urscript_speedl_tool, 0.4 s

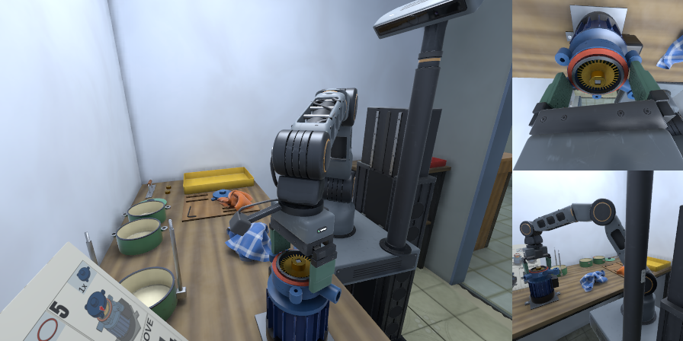R 66 267 328, 0 100 0, -49 0 87, 93. Base. Camera 445, -1 30 95, 100 2 0

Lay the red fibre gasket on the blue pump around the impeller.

speedl(in_tool([0.008, 0.015, -0.036, -0.01, -0.01, -0.07]), a=5)
rq_move(0)
set_base([0.000, 0.000, 0.000])
